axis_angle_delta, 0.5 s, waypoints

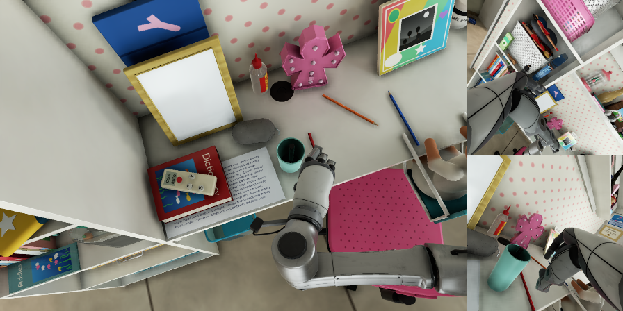R 531 -536 879, 8 -54 -84, 8 -83 55, 12, tips 16 30 122, 18 71 123, 7 47 80, -11 43 72. L 587 11 1405, -17 -97 -18, -96 12 27, 104, tips 9 10 133, 25 -112 135, 7 -113 135, -11 -113 131. Camera 493 -305 1618, 27 -23 -94, -88 -46 -14

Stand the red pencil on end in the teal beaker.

right position: -2.1 -0.3 -2.3; rotation: 0.30 -0.68 -0.67 33.5; gripper: 1.2; thumb: 0.0 0.0 0.0; index: 0.0 0.0 0.0; middle: 0.0 0.0 0.0; ring: 0.0 0.0 0.0
left position: 0.0 0.1 0.0; rotation: -0.63 -0.77 0.11 0.1
